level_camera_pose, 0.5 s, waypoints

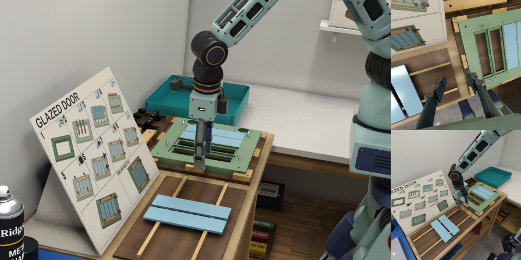R 74 606 1449, 4 98 21, 22 -21 95, 58. Base. Camera 1534, 3 35 93, 100 -9 0
R518652612504598521522479595058 B500500500

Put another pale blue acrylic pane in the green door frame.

R514653573507594533521466592058
